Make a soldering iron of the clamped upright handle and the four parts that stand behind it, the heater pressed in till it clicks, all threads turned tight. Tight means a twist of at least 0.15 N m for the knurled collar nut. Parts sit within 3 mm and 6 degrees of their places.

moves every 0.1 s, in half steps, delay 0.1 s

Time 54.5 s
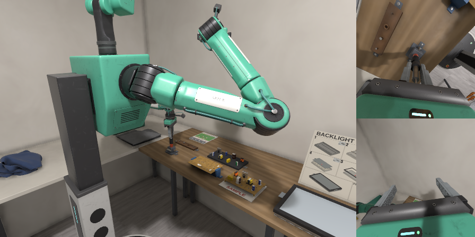C519 R548493501525507597597501475110e570556395 L489647583500600500453499412025e401578606

L499502498500610500500
L499502498500610500500
L499502498500610500500
L499502498498612501500
L499502498498612501500
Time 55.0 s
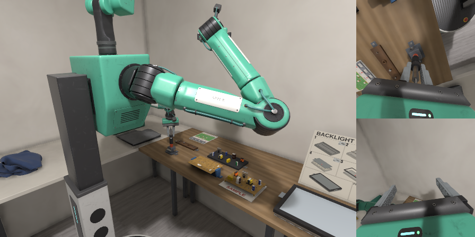C519 R548493501525507597597501475110e570556395 L489647583500600500400500495025e403571609

L499502498500612500500
L499502498500610500500
L501502497498610501500
L501502497500612500500
L501502497500610500500
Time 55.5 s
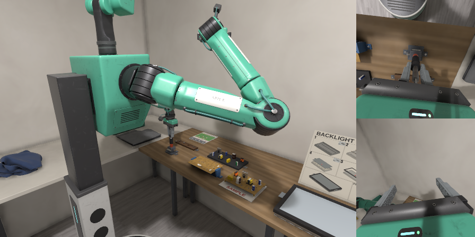C519 R548493501525507597597501475110e570556395 L489647583500600499446500584025e406565611

L501502497500602500500
L501502497500566500500
hold
L501502497500504500500
hold
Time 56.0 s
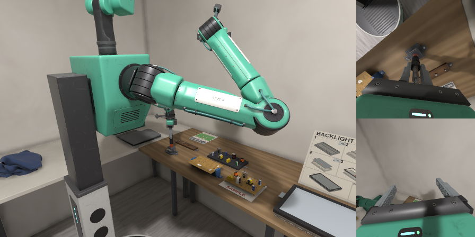C519 R548493501525507597597501475110e570556395 L489647583500600500502500600025e408561612

L501502497500500500510
hold
hold
hold
L496498498500494500500
L497498499500456500500
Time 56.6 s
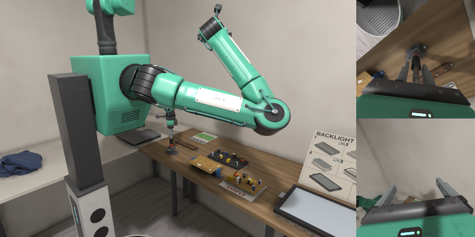C519 R548493501525507597597501475110e570556395 L490647582500600500502501600035e408562611

L497498499500414500500
L497498499500394500500
L497498499502392499500
L497498499502392499500
L499498498500392500500
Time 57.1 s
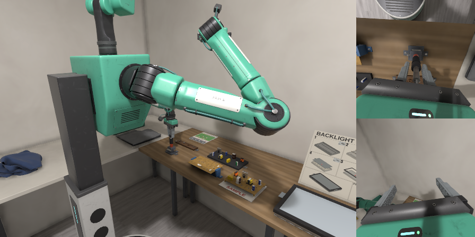C519 R548493501525507597597501475110e570556395 L489647582499600500433500575035e406566610

L498498501500392500500
L500500500502392499500
L497500499502392499500
L497498499500394500500
L497498499500394500500
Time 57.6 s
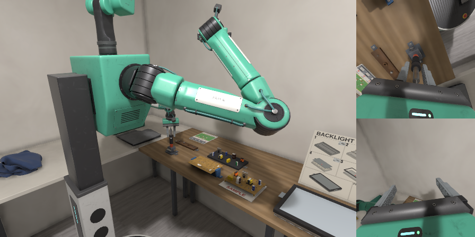C519 R548493501525507597597501475110e570556395 L489647583499600500402499481035e403572608

L499498498502392499500e497518492
L499498498502392499500
L499498498500392500500
L497500499500392500500
L497500499500392500500
